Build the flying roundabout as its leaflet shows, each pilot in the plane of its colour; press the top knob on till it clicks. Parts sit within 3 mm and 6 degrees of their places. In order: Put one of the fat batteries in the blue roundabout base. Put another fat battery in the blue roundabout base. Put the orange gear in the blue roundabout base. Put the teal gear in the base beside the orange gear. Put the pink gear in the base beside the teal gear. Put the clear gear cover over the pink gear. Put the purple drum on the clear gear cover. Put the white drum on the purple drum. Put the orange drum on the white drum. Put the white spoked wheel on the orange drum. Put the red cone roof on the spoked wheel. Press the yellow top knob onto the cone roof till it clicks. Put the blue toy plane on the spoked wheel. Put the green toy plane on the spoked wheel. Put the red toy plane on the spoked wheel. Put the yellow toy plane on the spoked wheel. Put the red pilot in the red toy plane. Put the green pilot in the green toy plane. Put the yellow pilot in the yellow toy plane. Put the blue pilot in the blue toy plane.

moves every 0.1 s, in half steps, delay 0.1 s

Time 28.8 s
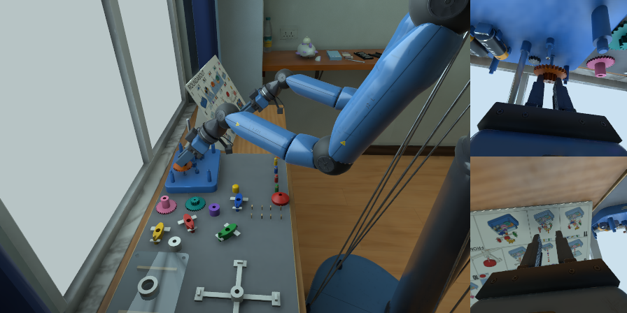C534 R499638528425566502498500400030e612605485 L450639449430571507491500400021e555602397

L502512500
L500510500
L500510500
hold
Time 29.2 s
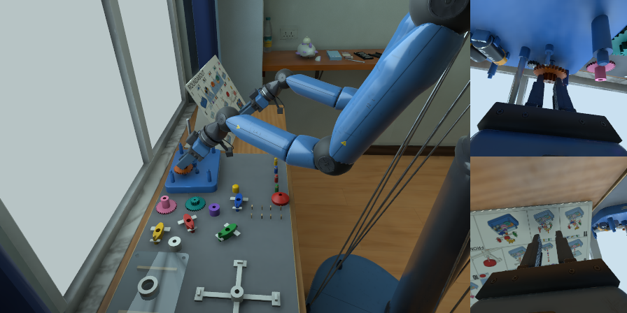C534 R499638528425566502498500400030e612605485 L450641449430571507491500400021e555602397

hold
hold
hold
L500508500
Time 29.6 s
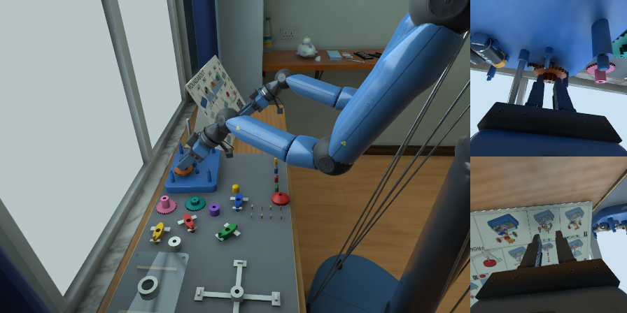C534 R499638528425566502498500400030e612605485 L450642449430571507491500400021e555602397

L500516500
L500518500
L500516500500500502510
hold
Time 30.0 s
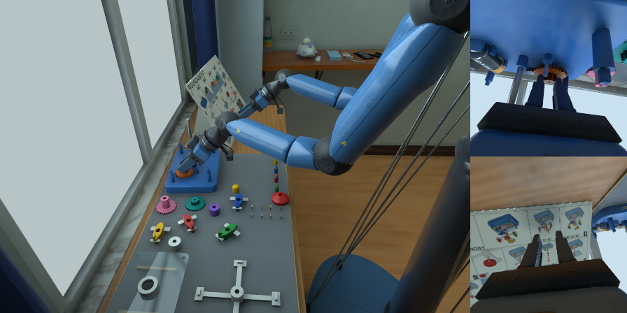C534 R499638528425566502498500400030e612605485 L450645449430571507491500400021e555602397

L500500500500500500500
hold
L500500498
hold
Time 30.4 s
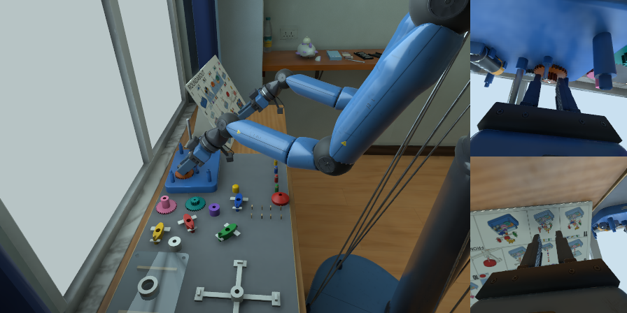C534 R499638528425566502498500400030e612605485 L450646449429570507491500400031e555602397

hold
hold
L500482500
L502464498
L506458490500500496500
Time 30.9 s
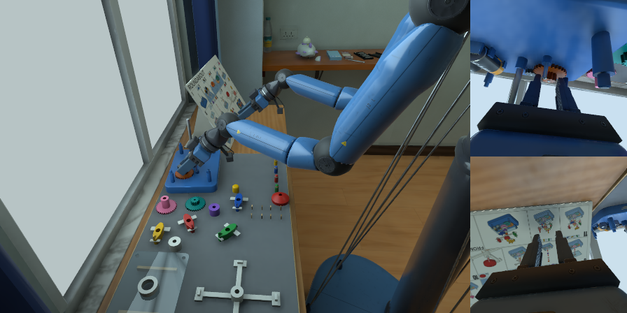C534 R499638528425566502498500400030e612605485 L450645449429570507491500400031e556602397

L510466476500500490500
L518484452498500480500
L526502430498500472508
L531510418498500468500
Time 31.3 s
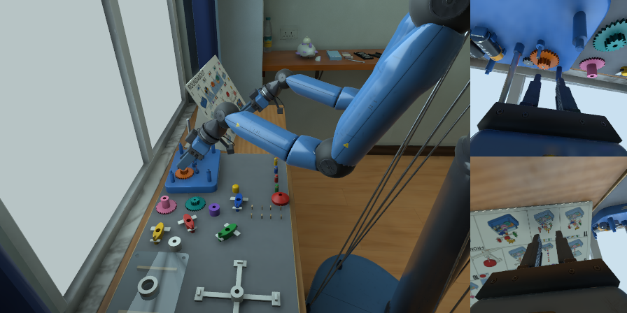C534 R499638528425566502498500400030e612605485 L452638443435576506491500400031e556603395

L533512414496500466500
L531514422496500468500
L528516438496500474500
L518520462498498484500
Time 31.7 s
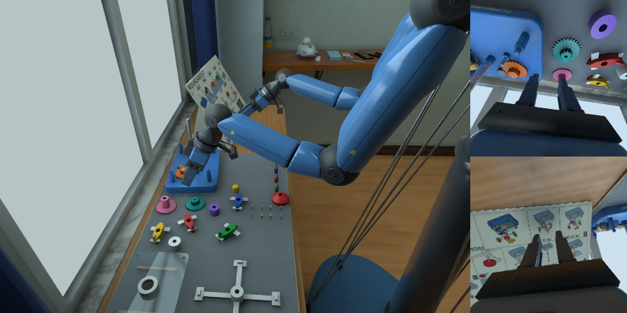C534 R499638527425566502498500400030e612605485 L460641423457590504490500400039e556604388

L508522482500498492500
L502514492
hold
hold
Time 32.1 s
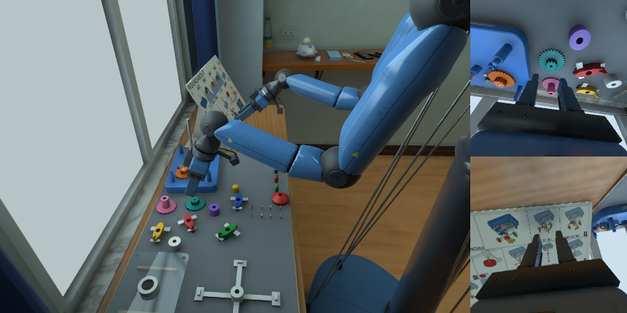C534 R499638528425566502498500400030e612605485 L461644420462593504491500400039e556604388

hold
L502512500
L502526498
L502536498
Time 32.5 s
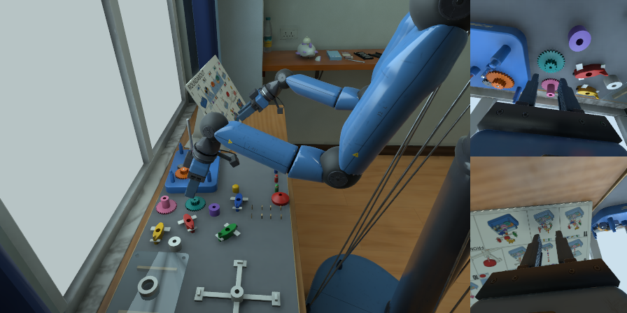C534 R499638528425566502498500400030e612605485 L462646420462593504491500400039e557604387

L502538498
L502532500
L500526500498500500461
L500516500
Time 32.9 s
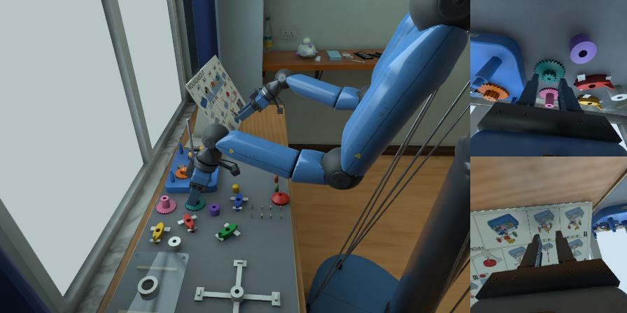C534 R499638528425566502498500400030e612605485 L462654419462593503491500400039e558605387

hold
hold
L502500500
hold
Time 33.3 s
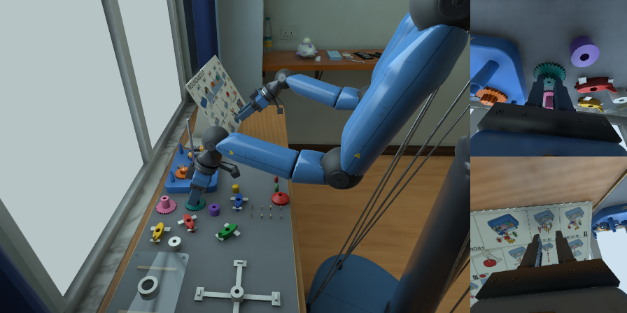C534 R499638528425566502498500400030e612605485 L462655419462593503491499400022e558605387

hold
L500484500
L500464502
L496444508
L492434520
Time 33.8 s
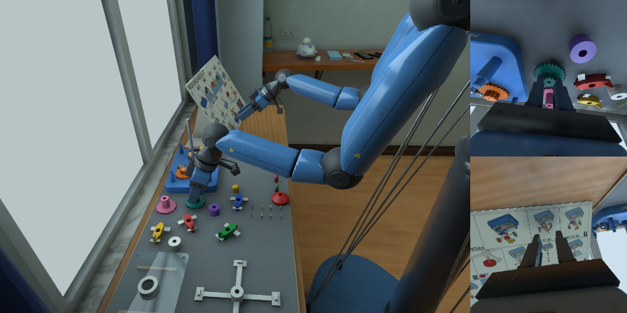C534 R499638528425566502498500400030e612605485 L462650420462593503491499400021e557604388

L486434542
L482444562
L489460578
L499474584
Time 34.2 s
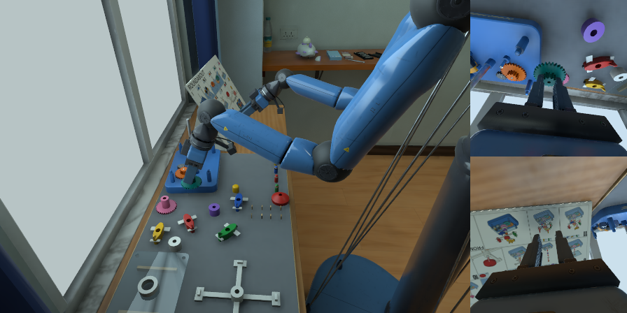C534 R499638527425566502498500400030e612605485 L459638428462593503491499400021e551602392

L507482578
L510488566
L508498550
L506506534
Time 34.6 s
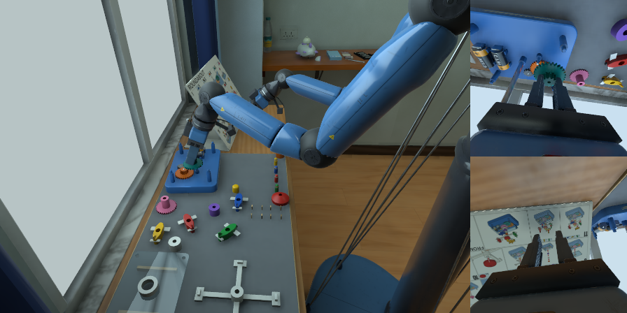C534 R499638528425566502498500400030e612605485 L460634447462593502491499400021e546598402

L504510520
L502514510
hold
hold
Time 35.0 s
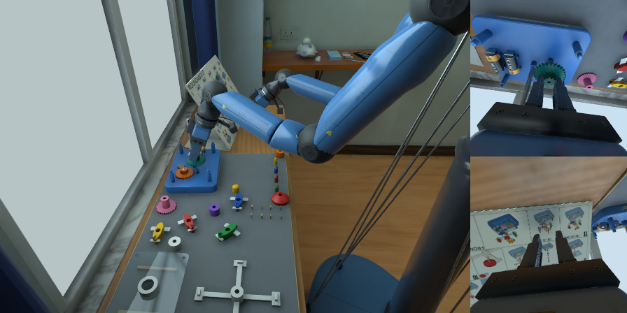C534 R499638528425566502498500400030e612605485 L461636450462593503491499400021e546597403

hold
L500510498
L500518500
L500518500
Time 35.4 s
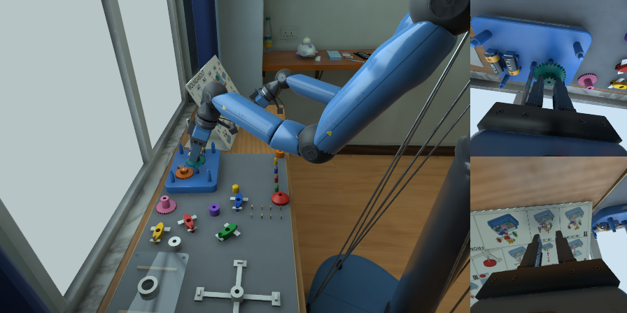C534 R499638528425566502498500400030e612605485 L461638450463593503491499400021e547597403

L500512500
L500510500
L500508500
hold
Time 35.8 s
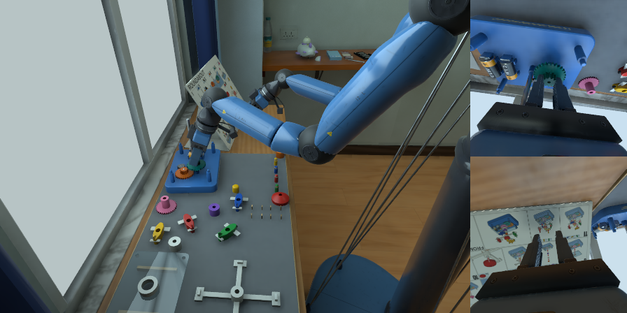C534 R499638528425566502498500400030e612605485 L461641450462593503491499400021e547597402

hold
hold
L500508500
L500518498
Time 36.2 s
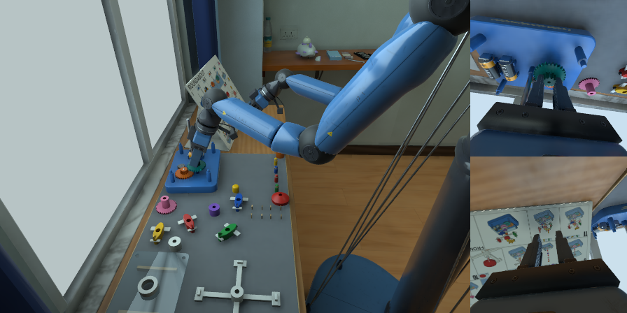C534 R499638528425566502498500400030e612605485 L461641450462593503491499400021e547598402

L502518498
L502514500500500500510
L500508500500500500509
hold
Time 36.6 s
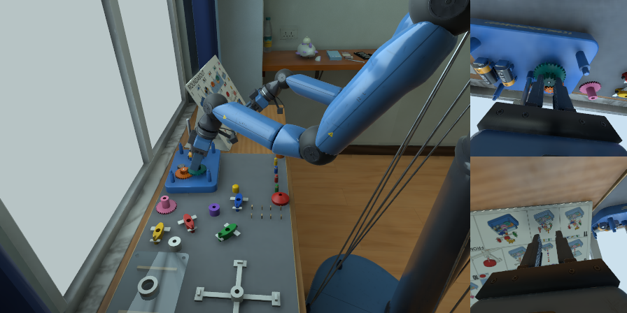C534 R499638528425566502498500400030e612605485 L460645450462593503491499400021e547598402

hold
hold
hold
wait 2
L502480500
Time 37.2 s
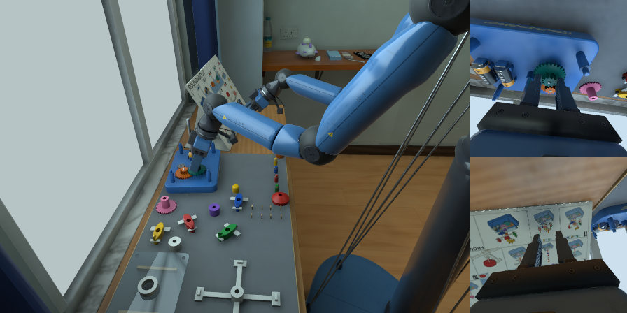C534 R499638528425566502498500400030e612605485 L460645450462593503491499400030e547598402

L500462496
L492456482500500504500
L482462462500502508500
L470476436500502514500
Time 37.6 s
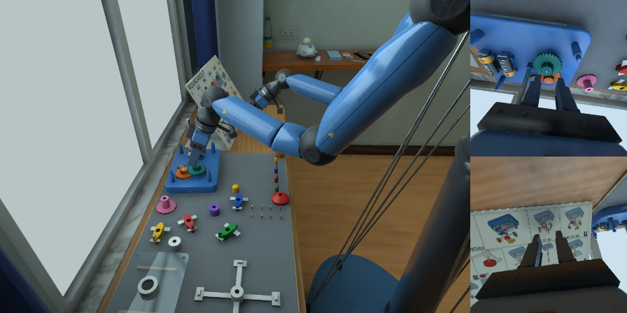C534 R499638528425566502498500400030e612605485 L459638448460592503491499400030e547598402

L455492416502502520507
L445504408504500524500
L441510410502500524500
L445514420502498520500
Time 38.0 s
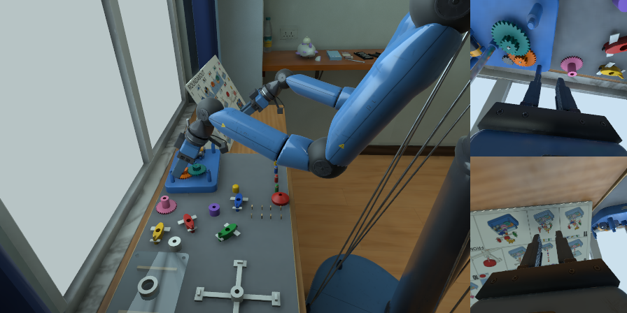C534 R499638527425566502498500400030e612605485 L449637430447585505490500401032e550601393

L454518434502498516500
L472522458500498510500
L488522480
L496514494500500502500
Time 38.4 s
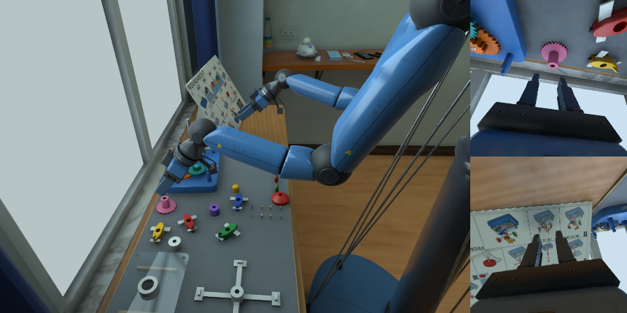C534 R499638528425566502498500400030e612605485 L440641418439579505491500400037e551602388

hold
hold
hold
L500512500
L502526498
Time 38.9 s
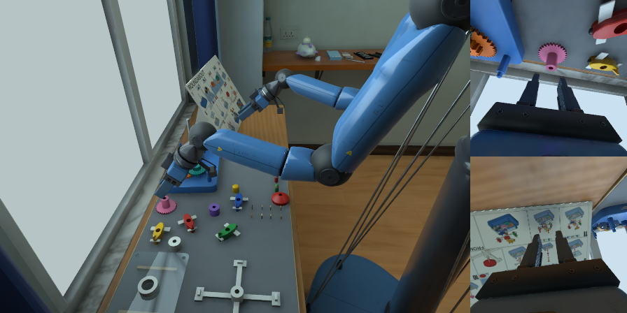C534 R499638528425566502498500400030e612605485 L440642417439579506491500400037e551603388

L502536498
L502538498
L502534500
L502526500500500500462
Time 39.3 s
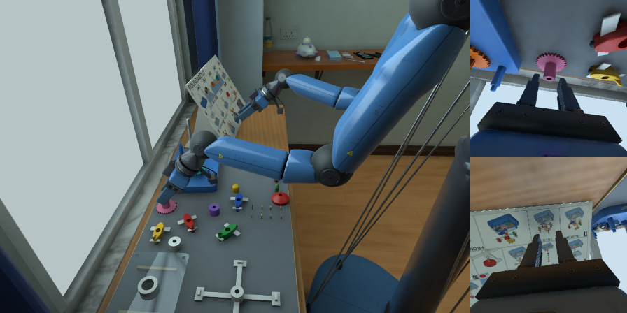C534 R499638528425566502498500400030e612605485 L440649417439579505491500400037e552603387

L500514500
L500504500
hold
hold
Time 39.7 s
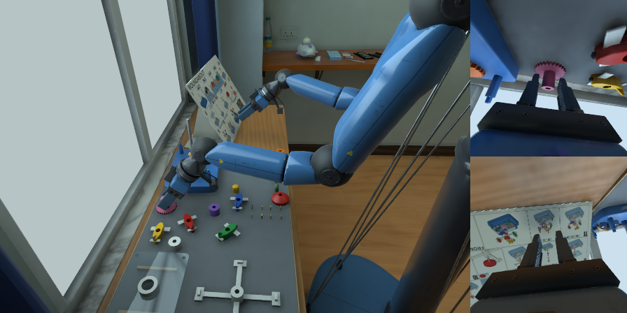C534 R499638528425566502498500400030e612605485 L440653417439579505491500400037e552603387

hold
hold
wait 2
L502482500
L502460502
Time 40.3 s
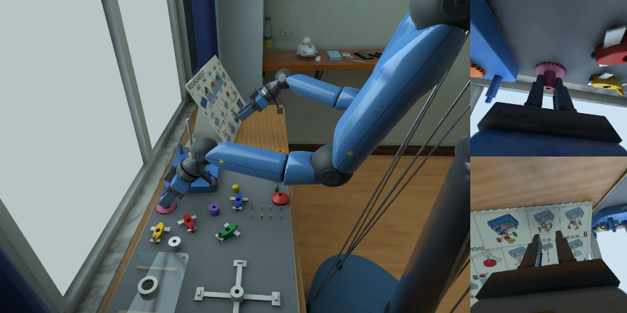C534 R499638528425566502498500400030e612605485 L440653417439579506491500400023e552603387

L504436514
L510420528500502500500
L516414540
L518414548500504500500
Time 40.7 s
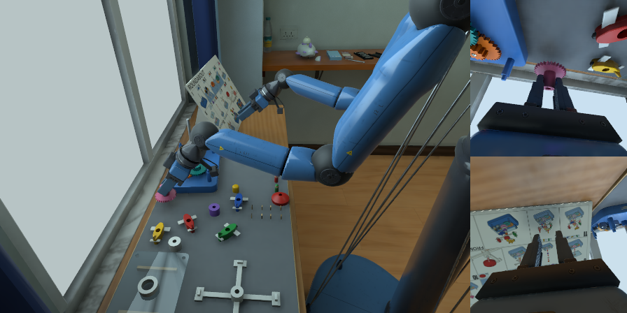C534 R499638527425566502498500400030e612605485 L442640420439579506490500400023e552603388

L520414552500504500500
L520414550500504500500
L522416550500504500500
L522416552500506500500
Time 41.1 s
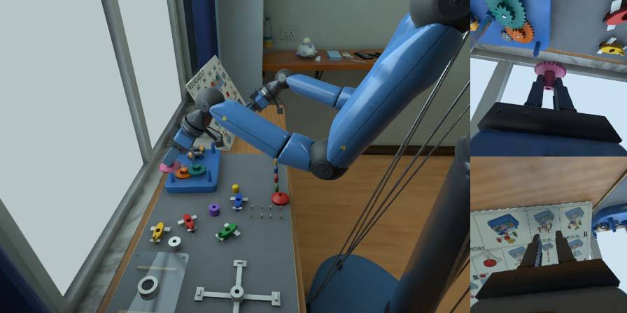C534 R499638528425566502498500400030e612605485 L446622430439579507488500401023e550601393

L522418556500506502500
L522422560500506502500
L526432566500512500500
L528444574500518498500
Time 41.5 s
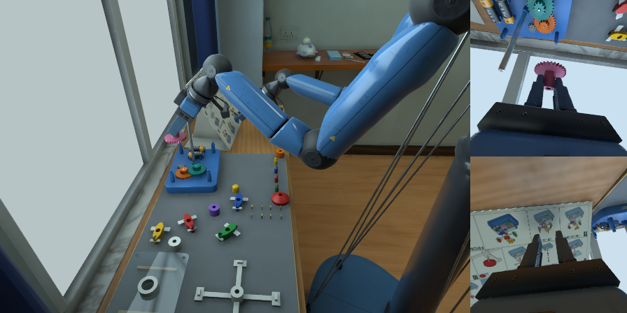C534 R499638528425566502498500400030e612605485 L452602444438578511482499402023e545597402

L524462572500522498500
L520480562500520498500
L514498540500514498500
L508510520500508500500
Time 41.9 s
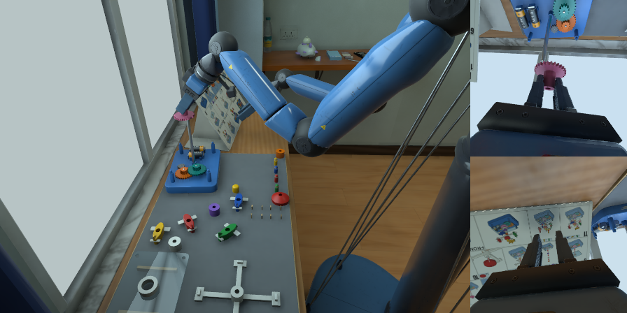C534 R499638528425566502498500400030e612605485 L457595458441579518469499405023e543594407

L504510508
hold
hold
L500508498
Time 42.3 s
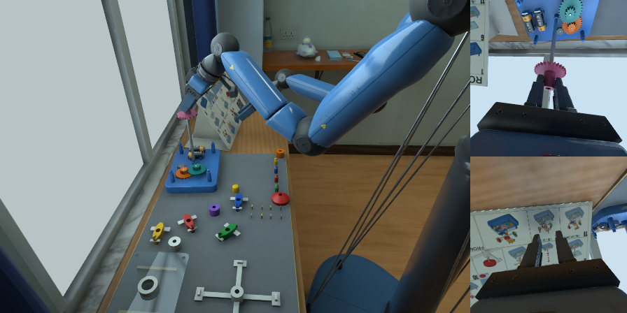C534 R499638527425566502498500400030e612605485 L458597461442579521466499406023e544594407

L500516498
L500516500
L500512500
L500510500
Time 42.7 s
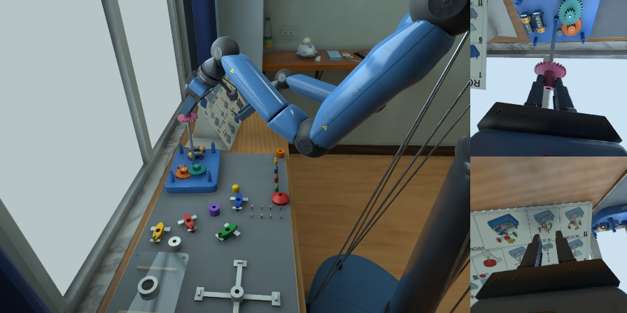C534 R499638528425566502498500400030e612605485 L458599460442579520466499406023e545595406

L500508500
L502504500500500498500
hold
hold
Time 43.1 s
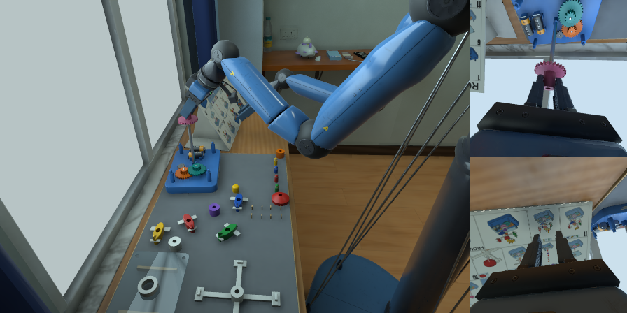C534 R499638528425566502498500400030e612605485 L458601461443579520466500406023e545596406

L500520500
L500540500
L500558498
L500568498
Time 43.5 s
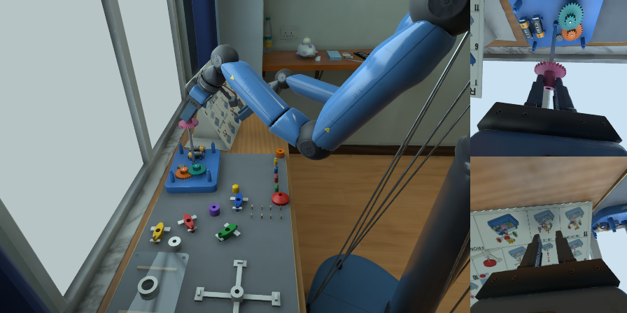C534 R499638528425566502498500400030e612605485 L458606461443580520466500406023e547597405

L502574500
L500574500
L500574500
L500572498
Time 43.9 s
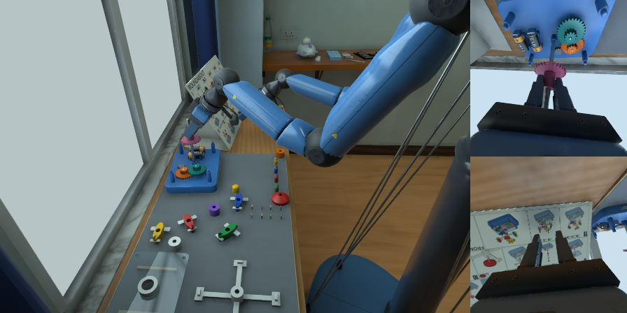C534 R499638528425566502498500400030e612605485 L458622461443580520466500406023e551600402

L502570498
L500564500
L500548500
L502528498500500502510
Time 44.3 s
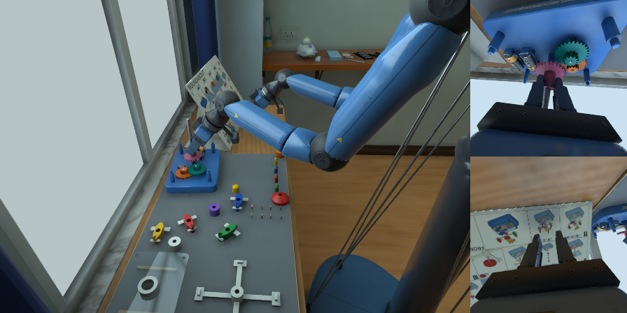C534 R499638528425566502498500400030e612605485 L458637461443580521466500406023e554601399

L502512498
hold
L500498500
hold
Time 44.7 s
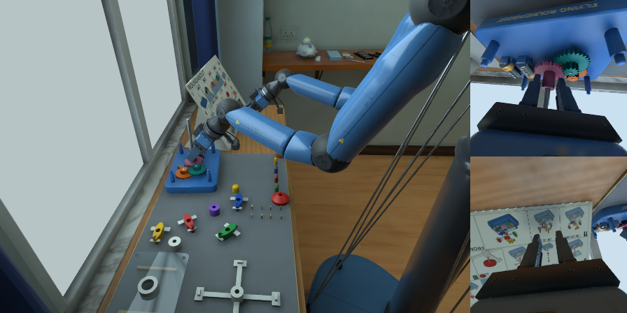C534 R499638528425566502498500400030e612605485 L458641460442579521466500406033e554601399

hold
L500500500
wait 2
L500480500
L504462498
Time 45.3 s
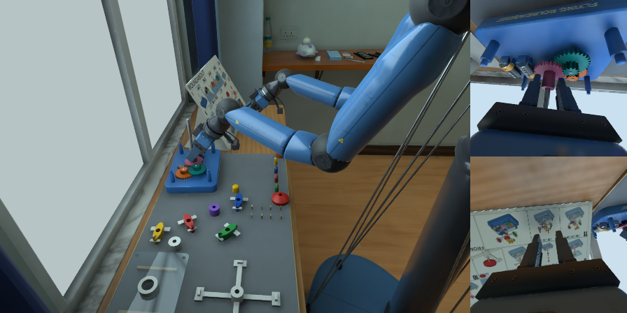C534 R499638528425566502498500400030e612605485 L458641460442579520466499406033e554601399

L516450494
L528450486500500498500
L530462470
L528478452500498500525
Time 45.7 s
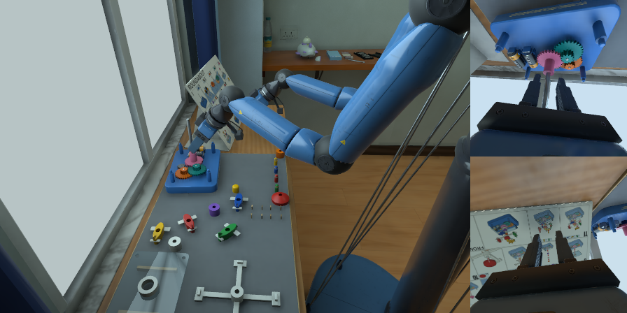C534 R499638528425566502498500400030e612605485 L462630458443579521466500406033e556602398

L511490424500496500500
L495498402500494500500
L485502394500492502500
L481506394500492502500
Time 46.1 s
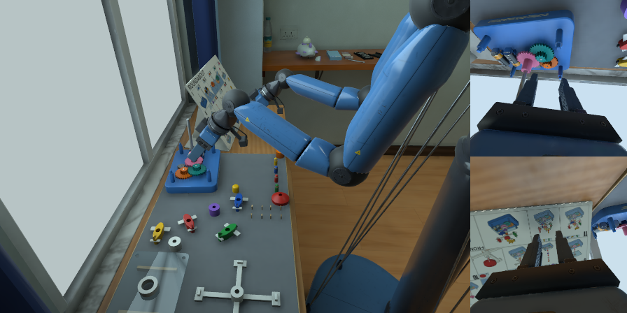C534 R499638528425566502498500400030e612605485 L463628440442579519469500405051e562605390

L479508394500492502500
L477506394500492502500
L477508394500492502500
L477510394500492500500
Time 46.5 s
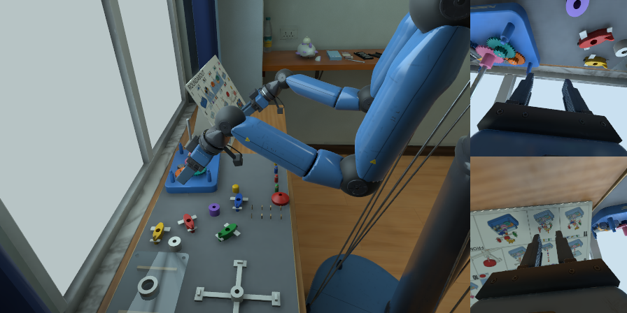C534 R499638528425566502498500400030e612605485 L458630414440578516475500403058e566607382

L477510394500492500500
L475510394498492502500
L477510394498492502500
L477510396500492502500
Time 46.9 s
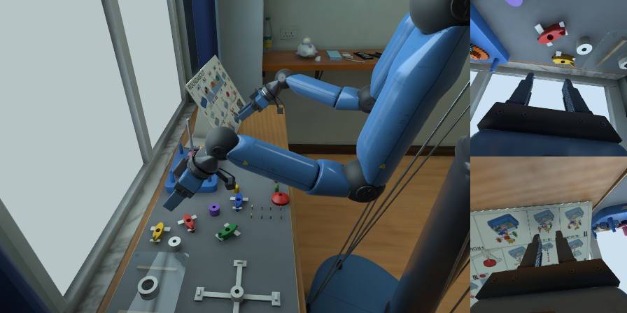C534 R499638528425566502498500400030e612605485 L453633390438578512481500402058e566607378

L479510396500492502500
L479512394500492500500
L479512394500492500500
L477514396498492502500
